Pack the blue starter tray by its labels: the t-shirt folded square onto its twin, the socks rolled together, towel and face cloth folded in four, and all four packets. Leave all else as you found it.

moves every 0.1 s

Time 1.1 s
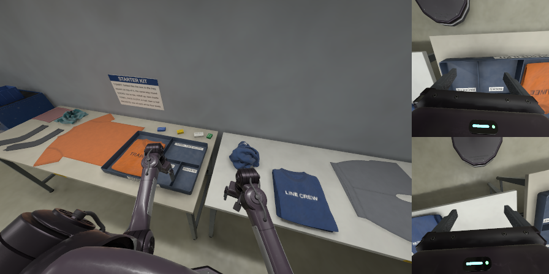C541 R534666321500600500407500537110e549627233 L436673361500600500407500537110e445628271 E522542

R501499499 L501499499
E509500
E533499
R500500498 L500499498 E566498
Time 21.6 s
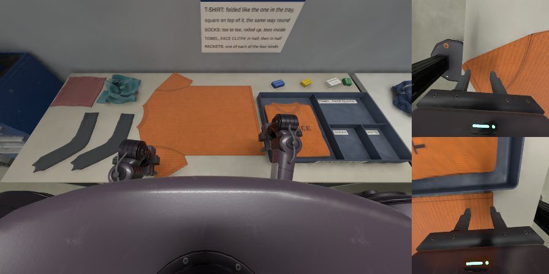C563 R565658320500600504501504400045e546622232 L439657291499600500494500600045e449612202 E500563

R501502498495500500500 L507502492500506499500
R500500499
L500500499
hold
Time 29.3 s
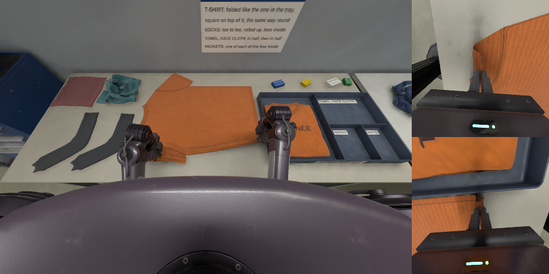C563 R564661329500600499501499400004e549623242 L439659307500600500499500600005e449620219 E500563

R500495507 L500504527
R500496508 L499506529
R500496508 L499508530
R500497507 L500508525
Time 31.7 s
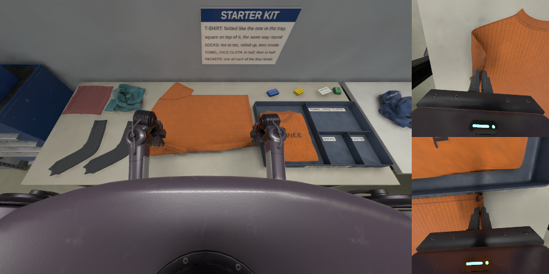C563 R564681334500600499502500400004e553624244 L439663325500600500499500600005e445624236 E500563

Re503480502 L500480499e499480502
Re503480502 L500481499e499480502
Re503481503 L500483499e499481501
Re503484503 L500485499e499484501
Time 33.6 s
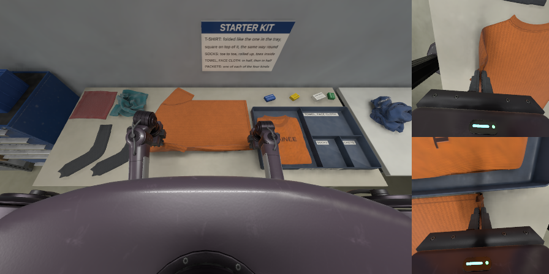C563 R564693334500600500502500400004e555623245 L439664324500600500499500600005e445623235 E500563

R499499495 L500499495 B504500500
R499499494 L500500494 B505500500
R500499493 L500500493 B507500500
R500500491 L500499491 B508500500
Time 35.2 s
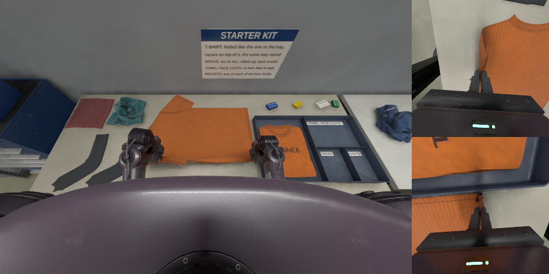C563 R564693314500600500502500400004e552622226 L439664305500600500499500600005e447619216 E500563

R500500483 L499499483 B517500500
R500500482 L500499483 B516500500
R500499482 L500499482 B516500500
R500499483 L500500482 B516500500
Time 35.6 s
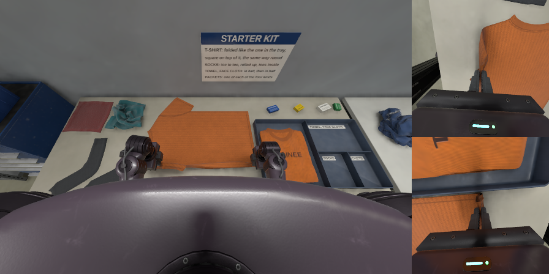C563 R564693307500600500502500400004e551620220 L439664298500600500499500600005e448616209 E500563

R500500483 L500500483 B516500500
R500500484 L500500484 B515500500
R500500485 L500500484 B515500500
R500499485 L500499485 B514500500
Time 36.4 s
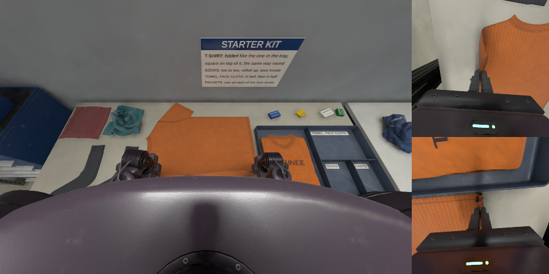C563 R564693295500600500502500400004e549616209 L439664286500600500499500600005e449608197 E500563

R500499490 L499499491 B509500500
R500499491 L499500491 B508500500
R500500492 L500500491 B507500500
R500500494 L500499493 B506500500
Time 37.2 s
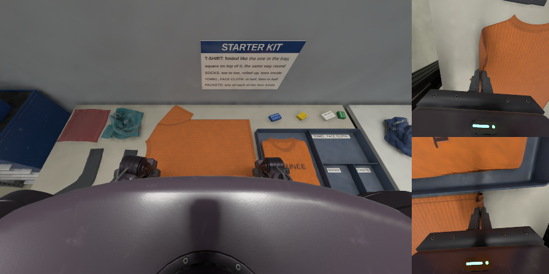C563 R564693289500600500502500400004e548614205 L439664280500600500499500600005e449605191 E500563

hold
hold
L500500500
R500497501 L500501506499500500500
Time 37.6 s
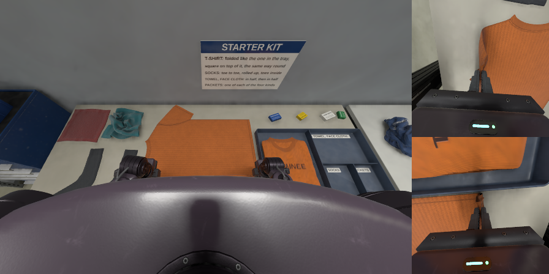C563 R564693290500600500502500400004e548614205 L439664281500600500499500600005e449605192 E500563

R499495503499500500500 L500502514
R499495506498500500500 L499504523498500500500
R499495508496500500500 L499506529496499500500
R499497509495500500500 L499506532495499500500
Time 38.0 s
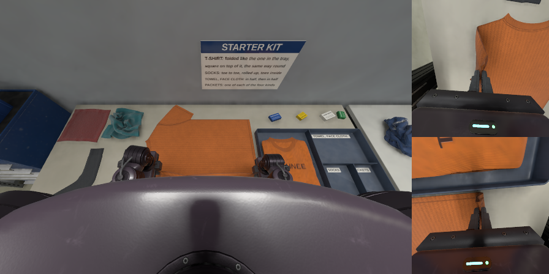C563 R564691292500600496502496400004e548615208 L439666290500600497499503600005e449613203 E500563

R500500510493500500500 L500505532494500500500
R500501509493500500500 L500504531493500500500
R500501509493500500500 L500504531492500500500
R500501508492500500500 L499505529492500500500
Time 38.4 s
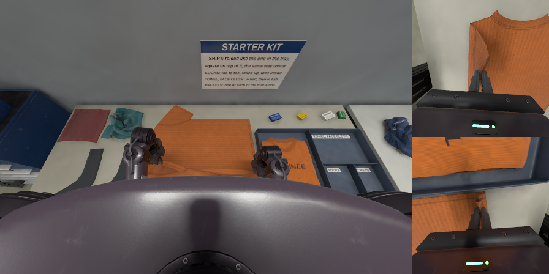C563 R564691296500599486502486401004e550619216 L439668304500599486498514599005e447621223 E500563

R500501507492500500500 L499507528493500500500
R500501507492500500500 L500510527493500500500
R500502507491500500500 L500512526492500500500
R500503507491500500500 L500515526491500500500
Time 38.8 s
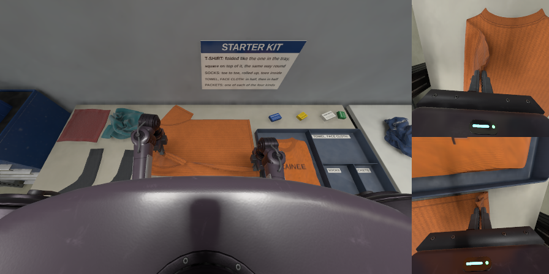C563 R564692300500596473502473404004e552622227 L439673316500596473498527596005e445623241 E500563

R499504507491500499500 L500518525491500500500
R499505506491500499500 L500521522491500500500
R500505504491500500500 L499523519491500499500
R500506503491500500500 L499524515492500499500
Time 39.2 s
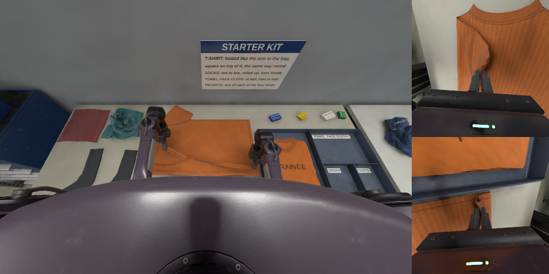C563 R564695302501592460501460408004e554623236 L438682326501591459499541591005e442621259 E500563

R500506503491500500500 L500526512492500500500
R500507502491500500500 L501528510492500500500
R500507502492500500500 L500529509492500500500
R500506501493500500500 L500525505493500500500
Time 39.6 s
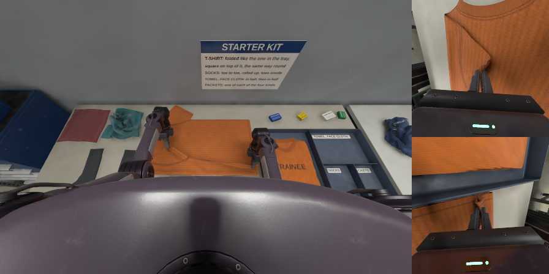C563 R564698304501585448501448415004e555623246 L438695332501585448499552585005e439614276 E500563

R500504500495500500500 L500517501495500500500
L500509498
hold
R500499498500500500500
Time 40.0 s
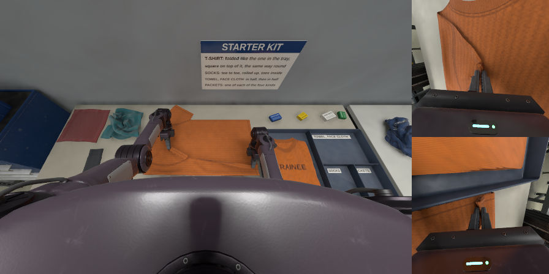C563 R564699303501583444501444417004e556623249 L438700332501583444499556583005e438608284 E500563

hold
hold
hold
hold
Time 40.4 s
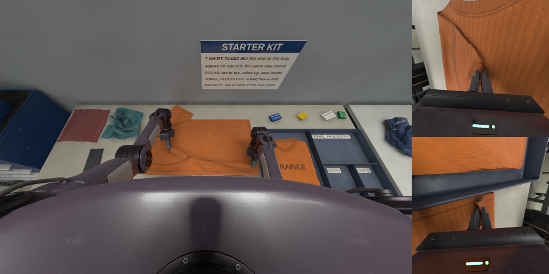C563 R564699304501583444501444417004e556623250 L438700332501583444499556583005e438608285 E500563

R500500499 L500498498
hold
R500500499
hold
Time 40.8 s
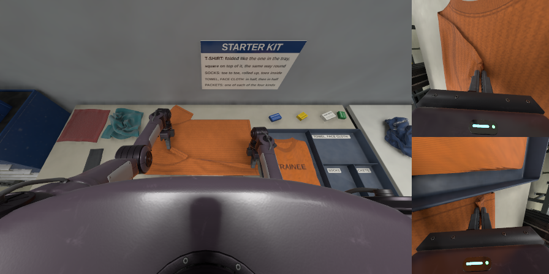C563 R564700304501583444501444417004e556623250 L439699332501583444499556583005e438608285 E500563

hold
hold
R500500499503500500500 L500499499503500500500
R500500499507500500507 L500499499507500500506
R499499500512500500500 L500499499512500500500
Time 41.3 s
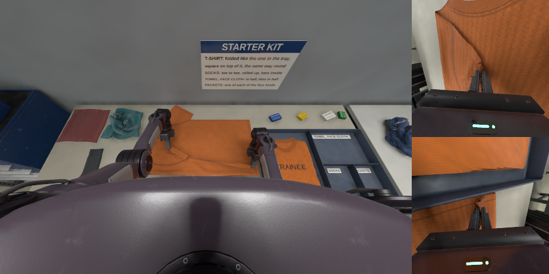C563 R564700304501584446501446416004e556623247 L438700332501584446499554584005e438611279 E500563

R499499502515500500515 L500498501515500500515
R500499504516500500500 L500499503516500500500
R500500506516500500522 L500499506516500500530
R500501509516500500500 L500500508516500500500
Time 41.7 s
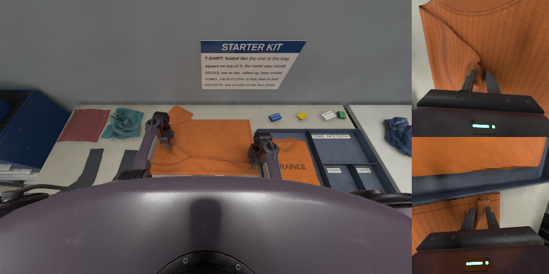C563 R564700307501595469501469405033e555623237 L439699335501595469499531595034e439619266 E500563

R500501510517500501530 L500501510516500500529
R500501512517500501500 L500502512516500500500
R500501513516500500515 L499501514516500500515
R500500516512500500500 L500501515512500500500e499501494
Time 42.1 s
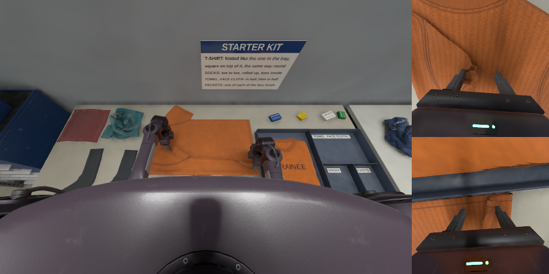C563 R564700312500600494501494400070e554622229 L438700340500600493499507600070e437621257 E500563

R500500518507500500500 L500500518507500500500e501498506
R500500524 L500499523503500500500
R500500526 L500500527
R499499526 L500500526
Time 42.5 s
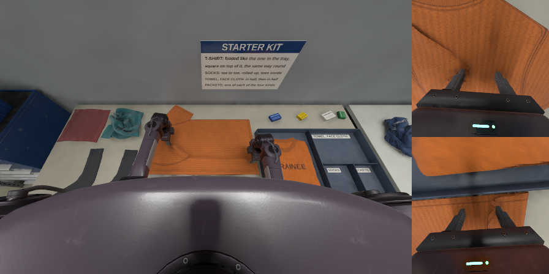C563 R564700322500600500501500400070e555623235 L438700350500600500499500600070e437619264 E500563

R499499522 L500498522
R500496517501500500500 L500495516501500500500
R500492512 L500491512
R500484508 L499484508
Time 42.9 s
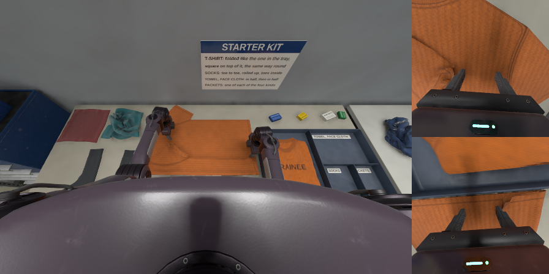C563 R564699330500600500502500400070e556623242 L438699358500600500499500600070e437616271 E500563

R500477507 L499477507
R499477504 L500478504
R499483501 L501482502
R500491499 L500490499
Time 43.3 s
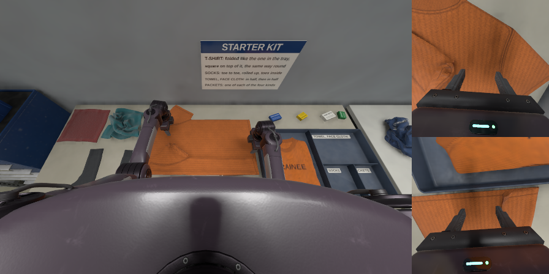C563 R563691332500600500502500400070e555623243 L438691361500600500499500600070e437616272 E500563

hold
R500499499 L500499499
hold
hold
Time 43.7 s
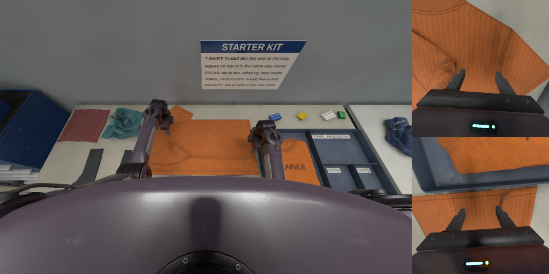C563 R563690333500600500502500400070e554623243 L438689361500600500499500600070e437616272 E500563

hold
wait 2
R500499499e499505502 Le501505501
Re498509502 Le502509501
Re498511501 L500498498e501511501
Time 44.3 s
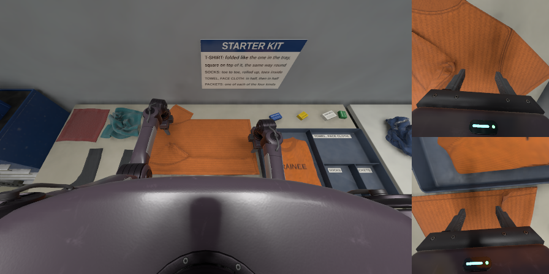C563 R563688333500600500501500400070e554623243 L438687361500600500499500600070e438616271 E500563

R500498499e498512502 Le501512501
Re498515502 Le501514501
Re497517502 Le501516501
Re497518503 Le502517502
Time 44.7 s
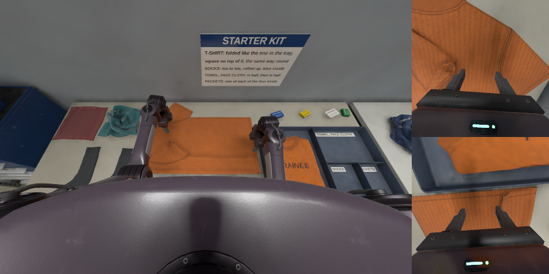C563 R564681333500600500501500400070e553623242 L438681361500600500499500600070e438617270 E500563

Re498519504 Le502518502
Re498520504 Le502519502
Re498520504 Le502519502
Re498520505 L500499499e502519503
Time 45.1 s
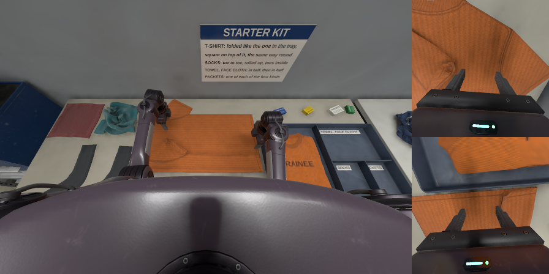C563 R564673333500600500501500400070e551623243 L438672361500600500499500600070e439617270 E500563

Re497520506 Le502519504
Re497520506 Le502519504
Re498520507 Le502518504
Re498520507 Le501518505
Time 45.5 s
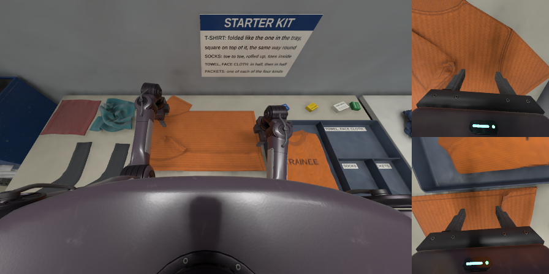C563 R563665333500600500502500400070e550624244 L438664361500600500499500600070e441618271 E500563

Re498520507 Le501518505
Re499520508 Le502518506
Re499518508 Le502516506
Re499515507 Le501513505
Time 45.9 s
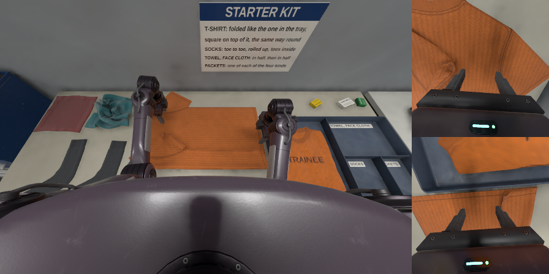C563 R564655333500600500502500400070e549623246 L438654361500600500499500600070e442616272 E500563

Re500512507 L500500499e500510505
R500500499e500510506 Le501508504
Re500507505
L500500499
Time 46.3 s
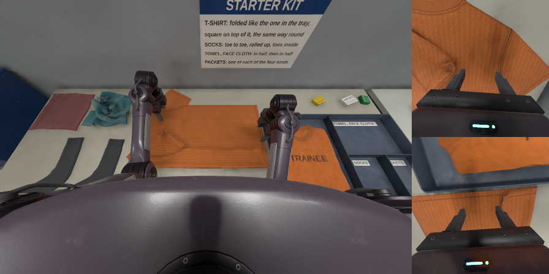C563 R564650333500600500501500400070e548623248 L438650361500600500498500600070e442616273 E500563

hold
hold
hold
R500500502 L500499501502497500500
R500499506 L500498504504493499500
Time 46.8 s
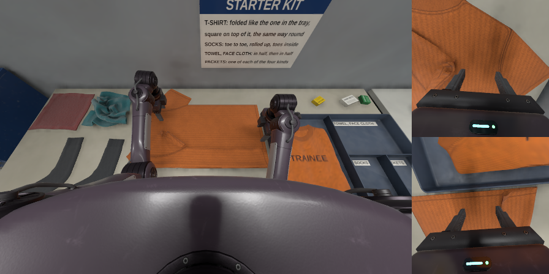C563 R564650333500600500502500400070e548623248 L438650361500600501497499600070e442616273 E500563

R500498510 L500497508506490498500
R499498513500500500494 L501497510507487497495
R499498514 L501497511508486496500
R500498514 L501498512508485496500
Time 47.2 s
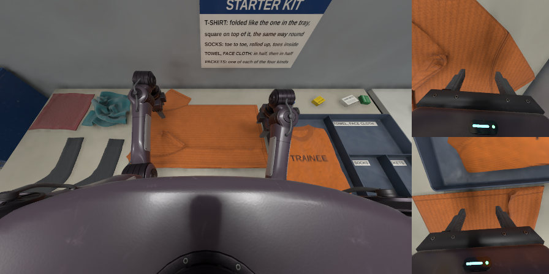C563 R563649339500600500502500400070e549622254 L439649366503599512479489597070e442616271 E500563

R500499514 L501498512508485497500
R500499514 L501497512509486497500
R500499514500500500496 L500498513509486497495
R500499514 L501499513508486497500
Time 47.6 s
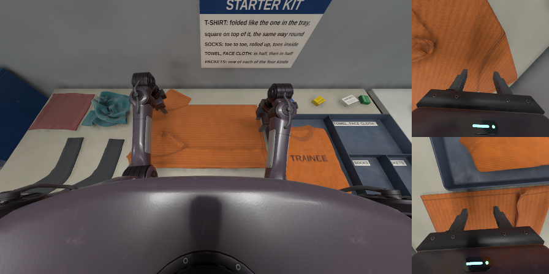C563 R563649344500600500501500400060e551621260 L439648371504597523459480589060e443617270 E500563

R500499514 L501499513508485497500
R499499515501500500496 L501499513509485497496
R499499515 L501499514509486497500
R500499514 L501499514508486497500
